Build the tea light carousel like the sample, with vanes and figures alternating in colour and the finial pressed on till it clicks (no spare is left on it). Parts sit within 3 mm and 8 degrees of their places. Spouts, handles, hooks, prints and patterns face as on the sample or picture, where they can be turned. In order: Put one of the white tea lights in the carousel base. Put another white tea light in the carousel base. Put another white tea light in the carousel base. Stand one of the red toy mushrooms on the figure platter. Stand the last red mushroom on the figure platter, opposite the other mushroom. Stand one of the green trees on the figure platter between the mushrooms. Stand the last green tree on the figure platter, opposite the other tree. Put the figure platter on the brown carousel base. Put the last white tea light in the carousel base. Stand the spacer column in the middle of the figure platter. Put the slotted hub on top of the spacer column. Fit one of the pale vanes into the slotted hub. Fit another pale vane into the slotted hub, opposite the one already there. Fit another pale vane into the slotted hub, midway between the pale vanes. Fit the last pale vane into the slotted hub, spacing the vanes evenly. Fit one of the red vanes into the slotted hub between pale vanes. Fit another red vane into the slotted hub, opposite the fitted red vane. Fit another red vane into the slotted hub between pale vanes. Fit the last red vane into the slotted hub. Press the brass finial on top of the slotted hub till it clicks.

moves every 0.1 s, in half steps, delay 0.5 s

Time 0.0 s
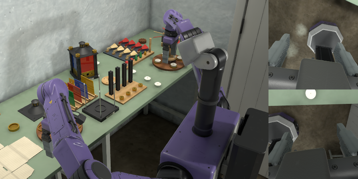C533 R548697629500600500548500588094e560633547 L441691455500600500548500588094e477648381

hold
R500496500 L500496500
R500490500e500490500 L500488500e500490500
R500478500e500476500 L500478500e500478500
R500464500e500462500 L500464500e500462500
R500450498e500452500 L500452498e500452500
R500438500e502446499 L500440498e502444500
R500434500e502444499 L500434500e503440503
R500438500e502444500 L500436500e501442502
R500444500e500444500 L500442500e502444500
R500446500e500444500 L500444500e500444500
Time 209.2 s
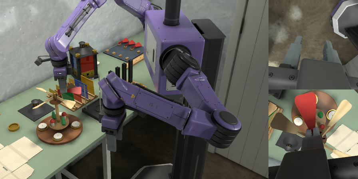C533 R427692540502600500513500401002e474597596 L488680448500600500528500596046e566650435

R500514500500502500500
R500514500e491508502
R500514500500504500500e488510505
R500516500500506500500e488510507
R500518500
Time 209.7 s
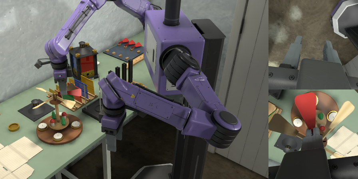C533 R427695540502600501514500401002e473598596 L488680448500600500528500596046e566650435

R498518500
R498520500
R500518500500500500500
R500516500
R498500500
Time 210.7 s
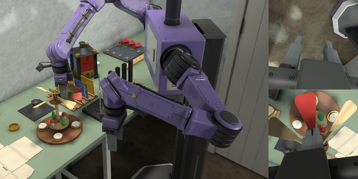C533 R427699540501600500511500401002e471601596 L488680448500600500528500596046e566650435

R500498500
R500496500
hold
R500496500500500500511
hold
hold
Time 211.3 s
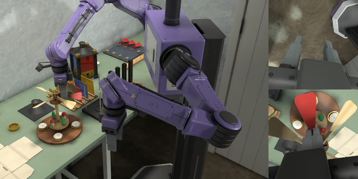C533 R427699540502600501511500401002e471601596 L488680448500600500528500596046e566650435

hold
R500498502
R500486502
R500472502
R501454502500502500500
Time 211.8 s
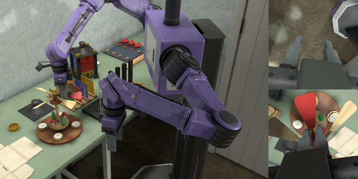C533 R427698540502600501511500401013e471600596 L488680448500600500528500596046e566650435

R504444509500508500500
R510448532500524500500
R516460558500542500503
R525480587500562500500
R530494609500578500500
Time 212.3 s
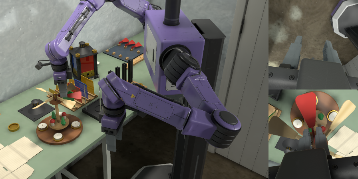C533 R427696540502600501511500401013e472600597 L487680448500600500528500596046e566650435

R535504621500588500500
R536508625500592500500
R536510625500594500500e556452531
R536512625500594498500e555458527
R536512627500594498500
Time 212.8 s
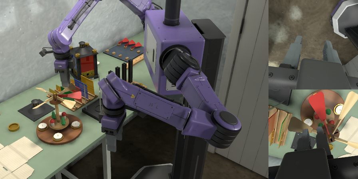C533 R430687552502600500480500402016e478588605 L488680448500600500528500596046e566650435

R536512627500594498500
R536510627502592500500
R536510627502592500500
R536510625502592500500
R538510625502594499500
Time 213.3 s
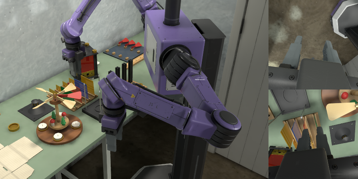C533 R437689577501600498424500435016e489578612 L488680448500600500528500596046e566650435

R538510623502594499500e529488507
R538512625502594499500e524490504
R540512624502592499500e519492505
R540512624502592500500e512496509
R542510624500592500500e507496512
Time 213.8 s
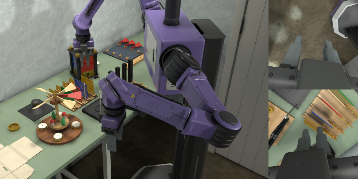C533 R443691601500600498401499488016e496574617 L488680448500600500528500596046e566650435

R542510624500594500500e499498512
R544510625502594499500e492502514
R545512623502592499500e487504517
R547510624502592499500
R547510624502592499500
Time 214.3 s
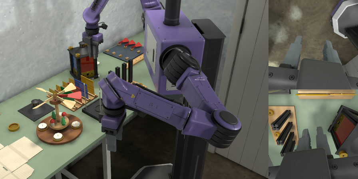C533 R451694626499600498414500552016e501572619 L488680448500600500528500596046e566650435

R549510624502594499500
R551512625502592499500
R551512623502592499500
R553512623500592498500
R554510621500592498500
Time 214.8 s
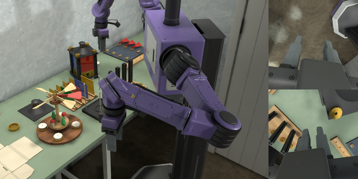C533 R460696653499600499470501595016e500573625 L488680448500600500528500596046e566650435

R555510622500594498500
R555510622502594499500
R555510622502592499500e462536558
R555510622502592499500e464540561
R558510620500592498500
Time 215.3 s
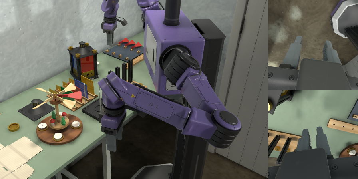C533 R470698678499600499535501594016e494576635 L488680448500600500528500596046e566650435

R558512620500592498500
R558514620500592498500
R558520618500592498500
R559526616502592499500
R557536614502590499500
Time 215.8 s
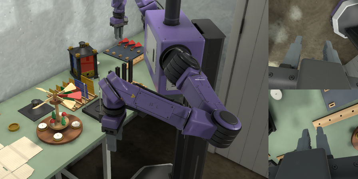C533 R480700700499600500582501558016e489581645 L488680448500600500528500596046e566650435

R556548613502588500500
R551566606500584500500
R547586599500576500500
R538602578502560500500
R527608555502542500500
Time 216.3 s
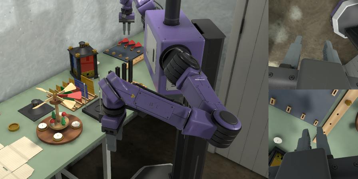C533 R491704724500600499600500496016e485591661 L488680448500600500528500596046e566650435

R513594530502524500500
R505570514
R499540504
hold
hold
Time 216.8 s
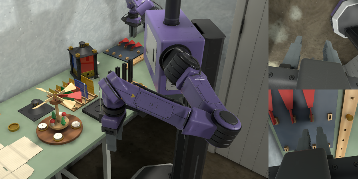C533 R501722745500600499582499443016e489613682 L488680448500600500528500596046e566650435

hold
hold
R500510500
R500520500
R500534500500502500500
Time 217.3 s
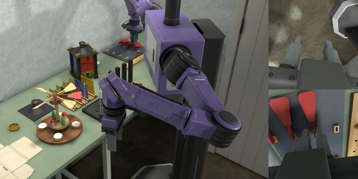C533 R502731747500600499579500439016e491619686 L488680448500600500528500596046e566650435

R500538500
R500534500
R500524500
hold
R500506498502500500484
hold
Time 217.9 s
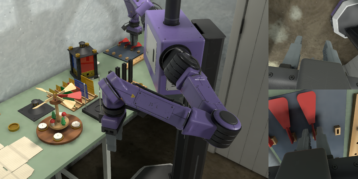C533 R502734747500600500579500439016e492621687 L488680448500600500528500596046e566650435

hold
R500500500
R500498500
R500486500
R500470500
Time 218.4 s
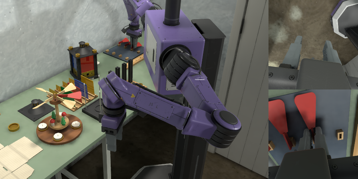C533 R502738747500600500579500439003e493624688 L488680448500600500528500596046e566650435

R499446498
R498424493500498500500
R489396477500492500500e468430455
R480378456498484500500
R467374429498476500500
R456382406499470498500
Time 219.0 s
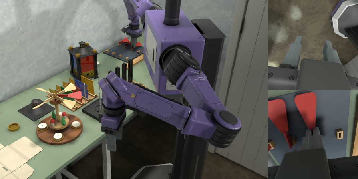C533 R502737747500600500579500439002e492623687 L488680448500600500528500596046e566650435

R447400385498464500500
R442418373498460500500
R438436364498456500500
R435448359498454500500
R434460357498454500500e490442369
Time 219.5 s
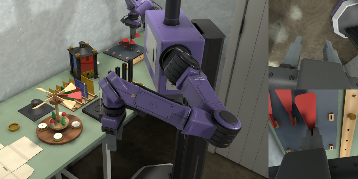C533 R499717741500600501583501444002e487608678 L488680448500600500528500596046e566650435

R434468355498452500500
R432476355498452500500
R433480353498452500500
R433484353500452500500
R433488353500452500500
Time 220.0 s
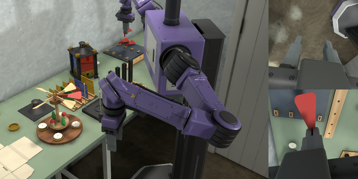C533 R488700716500600501595501469002e482589653 L488680448500600500528500596046e566650435

R433490353500452500500e530488382
R432492355498452500500e533494387
R433492353498452500500e540498395
R433492353498452500500e554490425
R433492353498452500500e564480461
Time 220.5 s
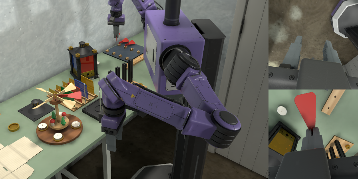C533 R475695687500600501600500501002e484581627 L488680448500600500528500596046e566650435

R433492353498452500500e563476487
R430490354498452500500e552478507
R429490352498450501500e536480522
R427490351498450501500e518486527
R427490349498452501500e500492525
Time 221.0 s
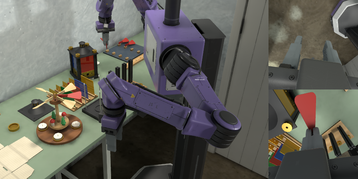C533 R461693657500600502594500534002e492579604 L487680448500600500528500596046e566650435

R429490350498452501500e485500519
R429490350498452501500e472506511
R429490350498452501500e462514505
R429490350498452501500e452520502
R429490350498452501500e444528500
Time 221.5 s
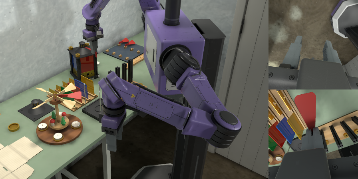C533 R447691625500600502575499566002e502575605 L488680448500600500528500596046e566650435

R429490350498452501500e437534496
R429488350498452501500e436542484
R429488350498452501500e430552482
R431490350498452501500e431560472
R431490350498452501500e427572469
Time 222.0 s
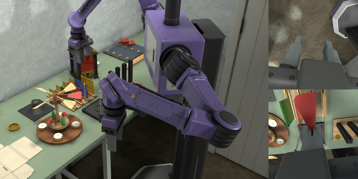C533 R435689598499600502553499585002e496577605 L488680448500600500528500596046e566650435

R433492353498452501500e426584467
R435496359498454501500e424598466
R444506380498462501500e432600466
R454518406498470501500e445596471
R470526441e462572480
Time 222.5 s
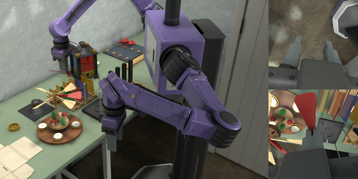C533 R422687568499600501522499598002e483586602 L488680448500600500528500596046e566650435

R485530469500490502500e478548488
R492522490
R499514498
hold
hold
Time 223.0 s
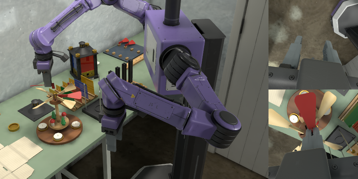C533 R410687541499600500492500600002e470604594 L487680447500600500528500596046e566650435

hold
hold
R500500500
R500504500
R500510498498498500500
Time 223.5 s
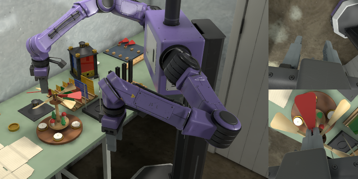C533 R408691538498600500488500599002e467610593 L488680448500600500528500596046e566650435

R500514498
R500514498500496500500
R500514500
R502514500500498500500
R502516500
R502516500
R500514502500502500500
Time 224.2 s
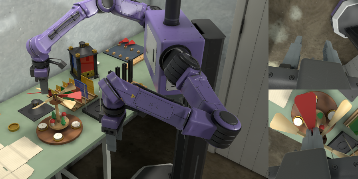C533 R408692537498600500487500599002e467611593 L488680448500600500528500596046e566650435

R500514502500504500500
R500514502500506500500
R500516502e492508506
R500518502e490510508
R500520502500502500500e490512508
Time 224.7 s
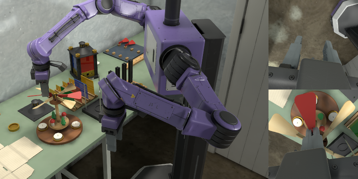C533 R408695537498600500486500599002e466612592 L488680448500600500528500596046e566650435

R500522500e493512504
R500518500
hold
R500500500
hold
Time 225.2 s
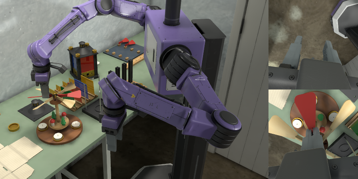C533 R408697538498600500488500599002e465613593 L488680448500600500528500596046e566650435

hold
hold
hold
hold
R500498500
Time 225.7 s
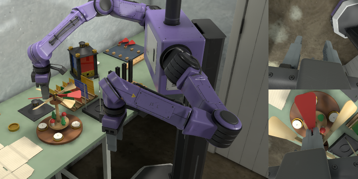C533 R408699538498600500489500599002e464614594 L488680448500600500528500596046e566650435

R500496500
hold
R500496500500500500511
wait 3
R500498500
R500488502
R500472502
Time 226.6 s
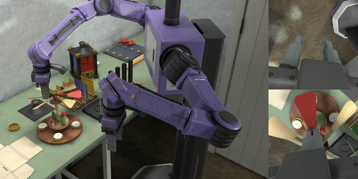C533 R408698538498600500489500599002e465614594 L488680448500600500528500596046e566650435

R501454504
R504444509500502500500
R510448534500510502500
R519458563500520502503
R528474598500530502500
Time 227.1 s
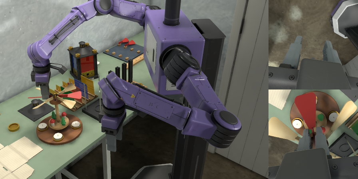C533 R408697538498600500489500599013e465613594 L488680448500600500528500596046e566650435

R537488627500538502500
R542498643501542502500
R546502652501544504500
R546504652501546504500
R547506653501546502500e552440571
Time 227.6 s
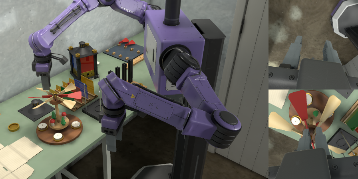C533 R410687546497600500498500600016e468601600 L488680447500600500528500596046e566650435

R547506653503546503500e551450567
R547506655503546503500
R545506654503546503500
R547506653503546503500
R547506653503546503500
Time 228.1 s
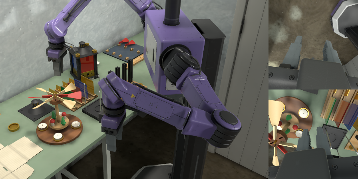C533 R417687572494600501525501597016e476588613 L488680448500600500528500596046e566650435

R549506653503546503500
R551506654505546503500e549480542
R552506652506546501500e548484539
R554506652506546501500
R556506651506546501500
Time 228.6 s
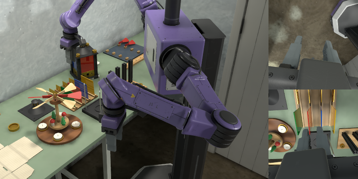C533 R427689606492600504557501582016e489577628 L488680448500600500528500596046e566650435

R558506651506546501500
R558506651506546501500
R560506652506546501500
R560504652506546501500e513498514
R564504651506546500500e502500507
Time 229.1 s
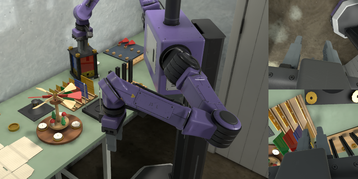C533 R436690634492599508578501563016e497574635 L488680448500600500528500596046e566650435

R565504649506546500500e486504497
R567504649508546500500e471508493
R567504649508546500500e458514495
R569502650508546500500e453518505
R569502650509546498500e459524524
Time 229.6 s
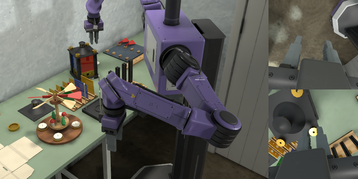C533 R449691667495599513595501532016e503573642 L488680448500600500528500596046e566650435

R571504650509546498500e468528545
R573506649509544498500e478532562
R576512647507544498500
R574520645507544498500
R575530643507544498500
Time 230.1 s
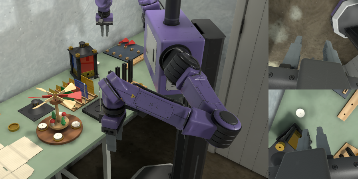C533 R462692696500599517600500500016e497576643 L488680448500600500528500596046e566650435

R571540640507544498500
R570556636507542498500
R566572629507540498500
R559596614505534497500
R549612597505530497500
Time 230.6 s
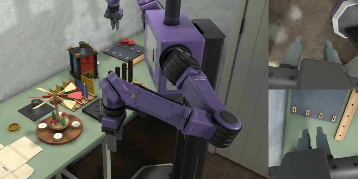C533 R476696725506598519595500469016e493584658 L488680448500600500528500596046e566650435

R535622571505522497500
R523616547
R512594526504506499500
R507564514
R502534507
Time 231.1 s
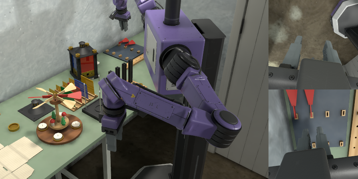C533 R487709748513597519584499446016e491598674 L488680448500600500528500596046e566650435

hold
hold
hold
hold
R500510500
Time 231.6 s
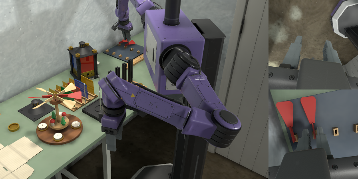C533 R491730755515597519579499439016e491617685 L488680448500600500528500596046e566650435

R500520500500502500500
R500534500
R500540502
R500534502
R500524500
hold
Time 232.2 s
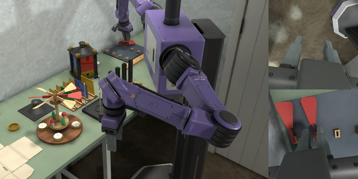C533 R491731756515597520580500439016e491619686 L488680448500600500528500596046e566650435

R500504498500500500484
hold
hold
R500502500
R500498500
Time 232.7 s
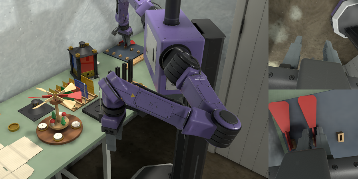C533 R491738756516597519579500439016e491624687 L488680448500600500528500596046e566650435

R500488500
R500472500
R500446500
R499420498500498500500
R494388490500496500500e505414466
R490364483500490500500e508396454
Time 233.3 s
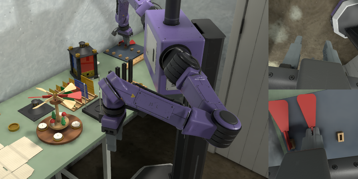C533 R491738756516597519579500439002e491624687 L488680448500600500528500596046e566650435

R483350469500484500500e510386438
R476346457500476500500
R466354438500468500500
R458366423498458500500e506394398
R448386406499450498500e500408388
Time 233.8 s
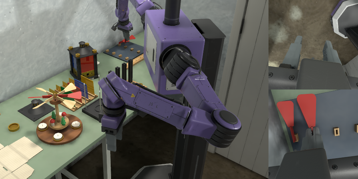C533 R490724755515597520580500440002e491611682 L488680448500600500528500596046e566650435

R440406396499442498500e497420384
R433428384498438500500e499434382
R428444378498434500500e501444385
R425460373500432500500e506454390
R424472369500430500500e508464395
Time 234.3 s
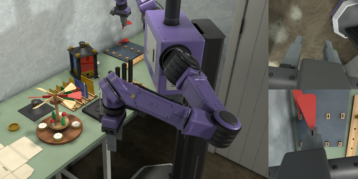C533 R485697746511597523589501454002e493592669 L488680448500600500528500596046e566650435

R425486367500428500500e518470407
R425494367498428500500e518478414
R425500365498428500500e518484422
R425504365498428500500e518488428
R428506362498428500500
